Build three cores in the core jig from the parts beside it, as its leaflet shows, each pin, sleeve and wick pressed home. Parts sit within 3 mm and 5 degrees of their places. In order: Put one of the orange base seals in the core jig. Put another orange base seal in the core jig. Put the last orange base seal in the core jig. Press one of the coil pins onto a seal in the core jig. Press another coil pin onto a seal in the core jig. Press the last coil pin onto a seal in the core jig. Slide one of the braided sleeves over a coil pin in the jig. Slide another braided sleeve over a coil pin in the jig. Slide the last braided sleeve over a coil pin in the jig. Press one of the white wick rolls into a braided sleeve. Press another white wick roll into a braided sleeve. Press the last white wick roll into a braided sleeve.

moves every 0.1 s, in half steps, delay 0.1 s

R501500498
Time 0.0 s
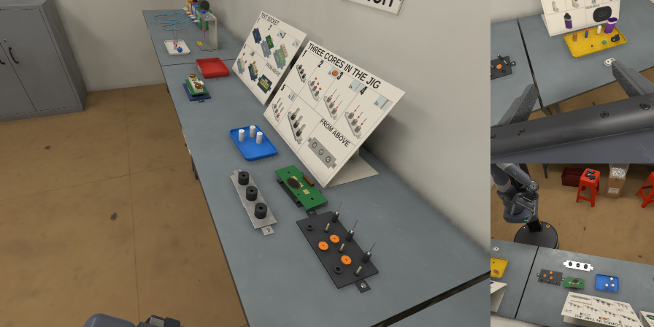C540 R506559245583556495514472405110e469466190

B500503500
B500511500
B500522500
B501533500
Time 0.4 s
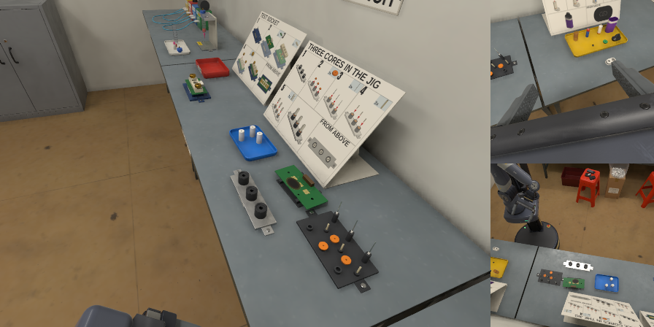C540 R503559248583556496514472405110e467466194

B501544500
B501551500
B501558500
B501562500
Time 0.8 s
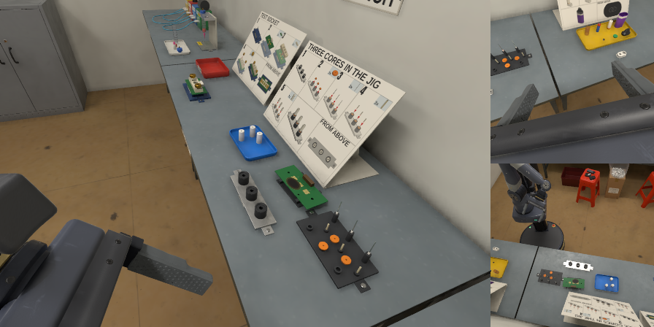C540 R491559267583556496514472405110e455466213

B501564500
B501566500
B501566500
B502561500
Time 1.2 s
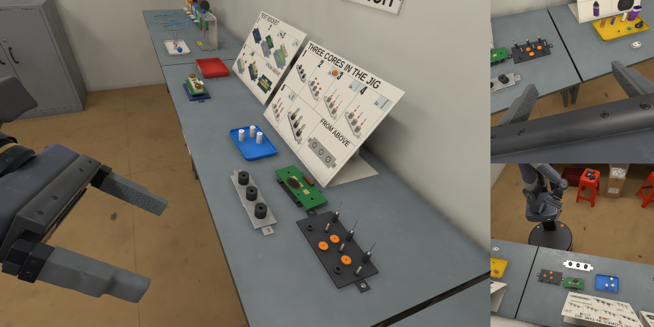C540 R475559291583556495514472405110e439466236

B502557500
B501550500
B500542500
B500532500
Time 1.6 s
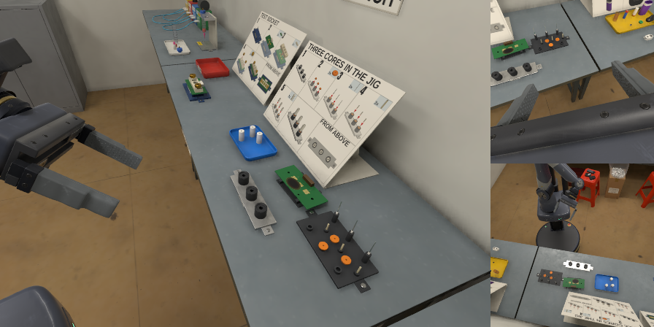C540 R462559309583556495514472405110e426466255

B501521500
B501511499
hold
hold
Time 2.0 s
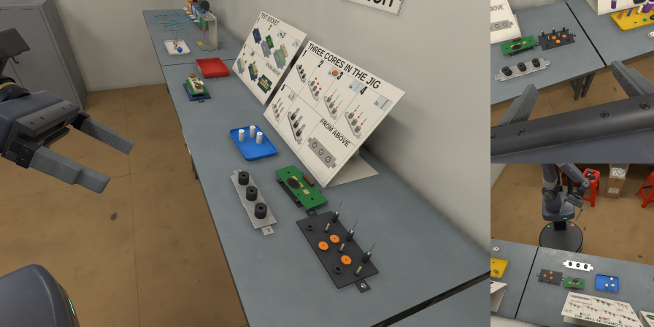C540 R460559314583556495513472405110e423466259

hold
hold
R526516502504498500460
R552534504506498501460
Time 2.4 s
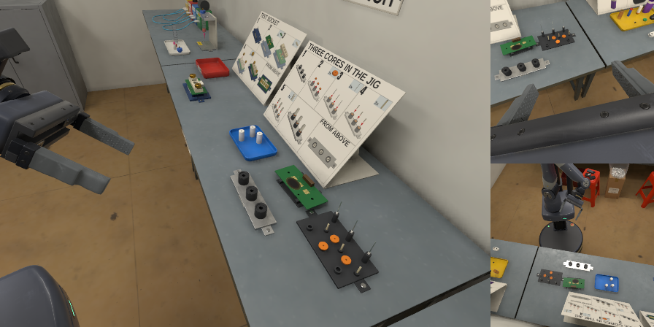C540 R462561314583556497514473405107e423466260

R571546506509496500460
R584552511512494499460
R592558508513494500460
R590558507513496502460
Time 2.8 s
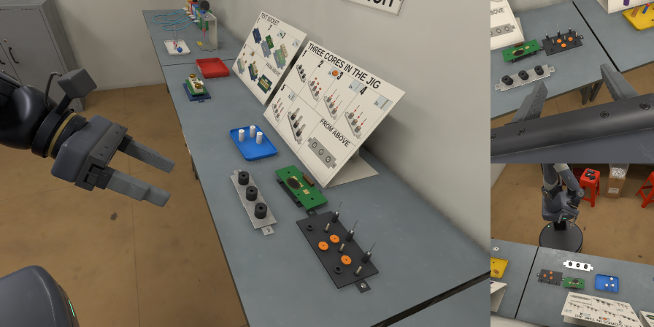C540 R479572316583556503517481403071e426467270

R589560509513494502460
R591560510513494500463
R590560507513494500500
R588558508513494500500
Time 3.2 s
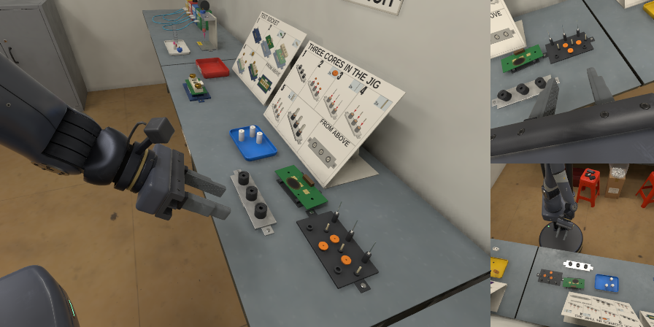C540 R498585318582556511520490403035e438473286

R586558507513494502500
R583556508513494502500
R567544504511496501500
R546532503509498500500
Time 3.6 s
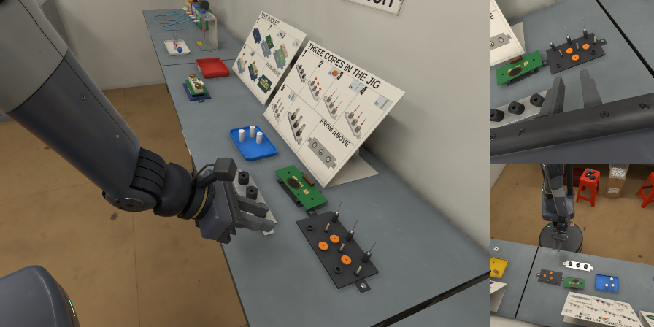C540 R515597320581556518524498403025e456482295

R524516501504498500500
hold
R501498498
hold
hold
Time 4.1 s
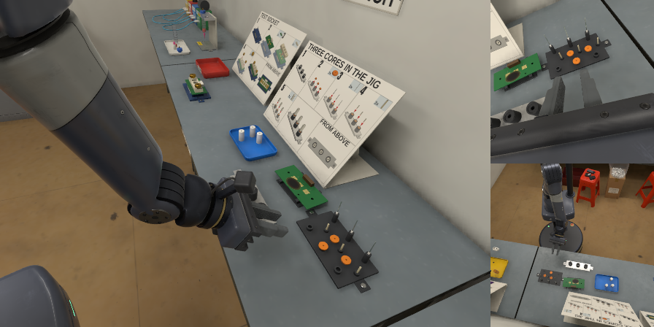C540 R518599320580556520524500403025e460484296

hold
hold
R499498497
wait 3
R528504503
R558510509
R583518512499500502500
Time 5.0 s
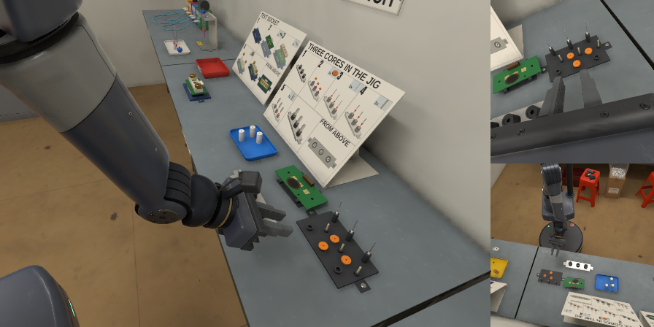C540 R525600321580556520524500403025e463485295

R593522515
R587530514499500502500
R575540511
R548544506
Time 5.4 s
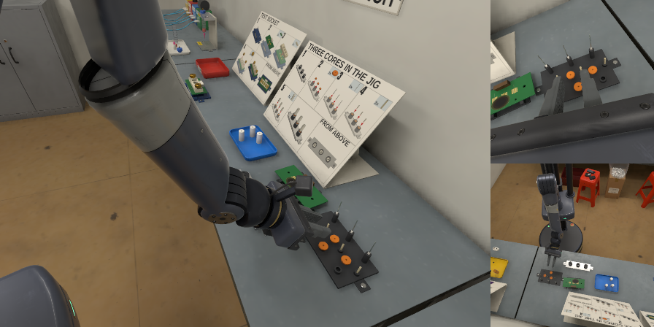C540 R543607325580557519524499403025e475494296

R523542503502500501500
R506526501
hold
hold
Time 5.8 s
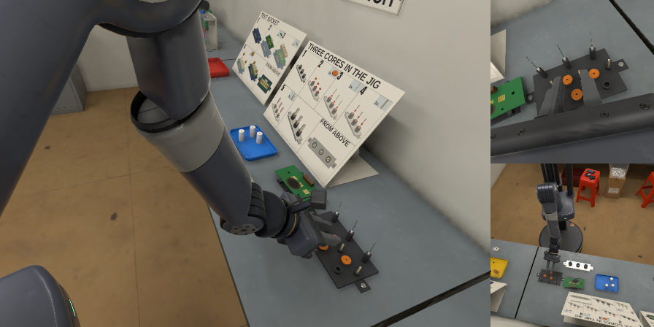C540 R547613325579558520524500403025e480499298

hold
hold
R497522501
R497544505
R497546505
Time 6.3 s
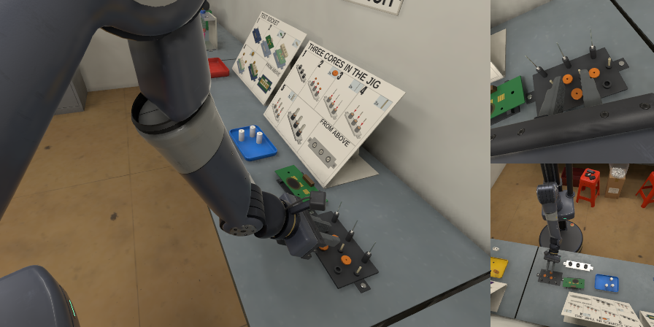C540 R546616326579558520524500403025e482503301

R499536502
R499520497
hold
hold
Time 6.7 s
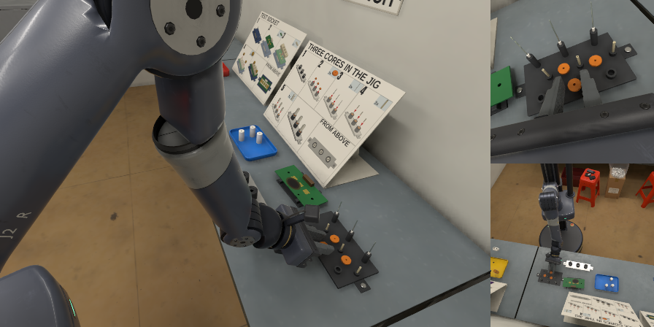C540 R546623326579558520524500403025e484508303

R499498497500500500497
R498498499500500500496
R498498499500500500497
hold
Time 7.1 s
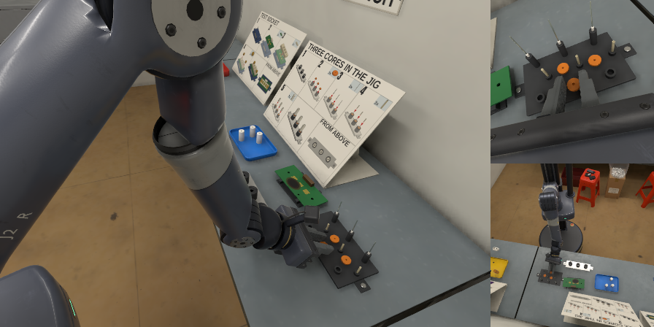C540 R546623327579558520524500403020e484508303

R501498498500500500497
hold
hold
R498498499500500500496
R498498499500500500508
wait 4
R499474497
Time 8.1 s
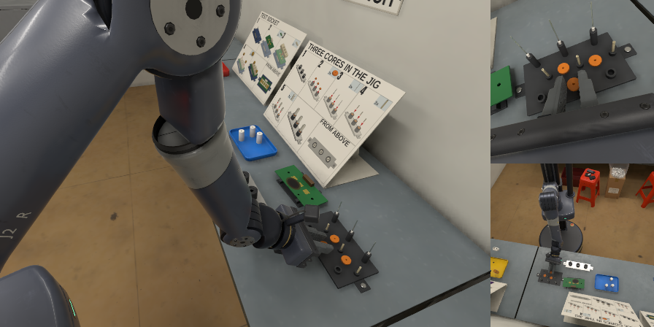C540 R546623327579558519524500403020e484507303

R499446497
R496430498
R491430504
R467444521500498500500
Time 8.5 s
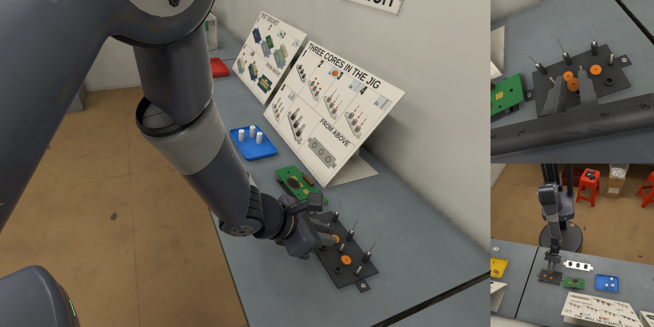C540 R546611327579558520524500403020e477497298

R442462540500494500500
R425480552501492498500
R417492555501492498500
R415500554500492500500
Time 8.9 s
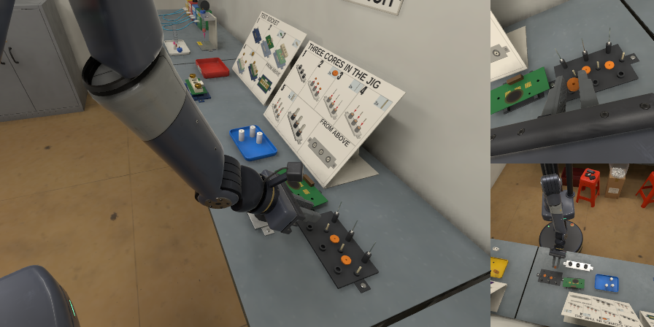C540 R533605336579557523529500404020e466492303

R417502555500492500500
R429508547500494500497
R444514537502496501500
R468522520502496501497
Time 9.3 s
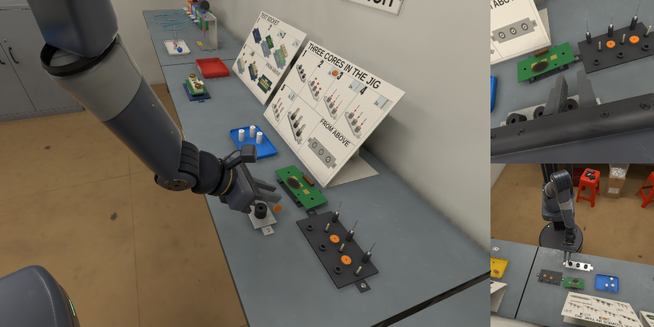C540 R516606347578557527533499406015e456493310

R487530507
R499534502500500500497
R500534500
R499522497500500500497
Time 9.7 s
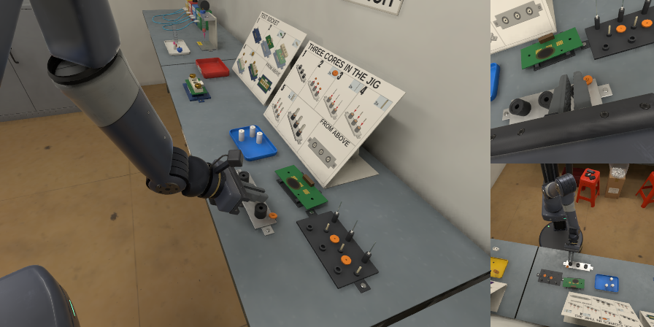C540 R513613349577557528534500406007e458498316

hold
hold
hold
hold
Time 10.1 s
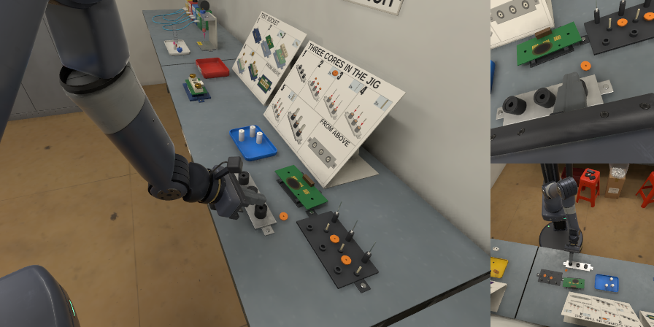C540 R513615349577557528534500406000e458499316

hold
R504500497494496504524
R507502495486492511500
R513502493482488518500
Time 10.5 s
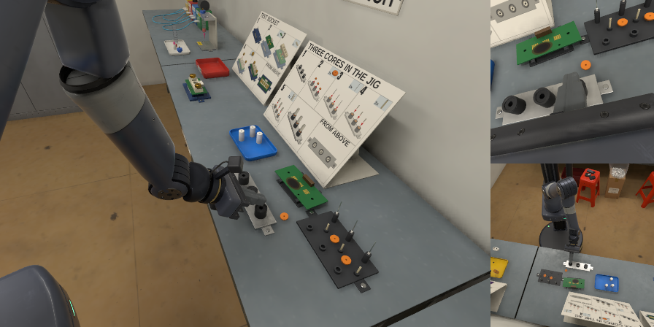C540 R514615349575560527536497407006e459498314

R514502494481484520500
R514502494481482520500
R512502495483478521500
R512502495487474522500
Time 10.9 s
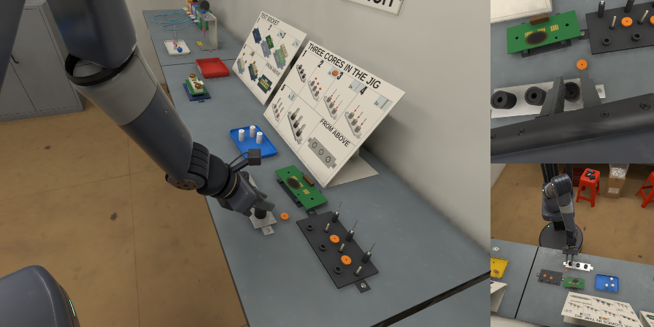C540 R516616348562574527549491413024e463493307

R513502496492474521500
R513500496496472518500
R513502497498468517500
R513500497504468515500
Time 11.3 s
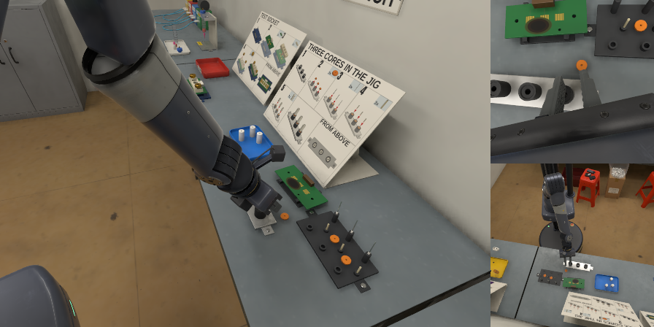C540 R519616348544583534567495426024e469492300

R511500496506470514500
R512498499511468510500
R512498499513468506500
R512496499515468505500
